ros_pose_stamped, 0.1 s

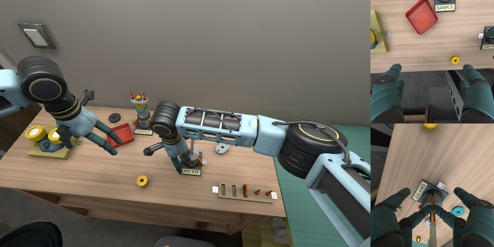R 398 80 936, 7 -10 -99, 82 57 0, 81, tips 18 -49 131, 19 49 131, -19 8 128, -19 -7 128. L 340 311 1059, 0 0 -100, 0 -100 0, 112, tips 19 66 131, 19 -66 131, -19 -66 131, -19 66 131. Base. Camera 127 14 1482, 60 9 -79, 15 -99 0
right_pose: {position: {x: 0.3980, y: 0.0797, z: 0.9364}, orientation: {x: 0.463, y: 0.884, z: -0.027, w: 0.053}}
right_gripper: {position: 0.0813}
right_thumb: {thumb_x: 0.0184, thumb_y: -0.0488, thumb_z: 0.1310}
right_index: {index_x: 0.0186, index_y: 0.0486, index_z: 0.1310}
right_middle: {middle_x: -0.0186, middle_y: 0.0078, middle_z: 0.1276}
right_ring: {ring_x: -0.0186, ring_y: -0.0073, ring_z: 0.1280}
left_pose: {position: {x: 0.3402, y: 0.3108, z: 1.0587}, orientation: {x: 1.000, y: 0.000, z: -0.001, w: 0.001}}
left_gripper: {position: 0.1117}
left_thumb: {thumb_x: 0.0186, thumb_y: 0.0661, thumb_z: 0.1310}
left_index: {index_x: 0.0186, index_y: -0.0661, index_z: 0.1310}
left_middle: {middle_x: -0.0186, middle_y: -0.0661, middle_z: 0.1310}
left_ring: {ring_x: -0.0186, ring_y: 0.0661, ring_z: 0.1310}
base: {forward: 0.0000, left: 0.0000, turn_left: 0.000}

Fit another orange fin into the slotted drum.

right_pose: {position: {x: 0.3983, y: 0.0787, z: 0.9388}, orientation: {x: 0.463, y: 0.884, z: -0.027, w: 0.052}}
right_gripper: {position: 0.0812}
right_thumb: {thumb_x: 0.0185, thumb_y: -0.0490, thumb_z: 0.1310}
right_index: {index_x: 0.0186, index_y: 0.0479, index_z: 0.1312}
right_middle: {middle_x: -0.0186, middle_y: -0.0078, middle_z: 0.1191}
right_ring: {ring_x: -0.0186, ring_y: 0.0081, ring_z: 0.1195}
left_pose: {position: {x: 0.3401, y: 0.3108, z: 1.0588}, orientation: {x: 1.000, y: 0.000, z: -0.001, w: 0.000}}
base: {forward: -0.0001, left: 0.0000, turn_left: 0.000}
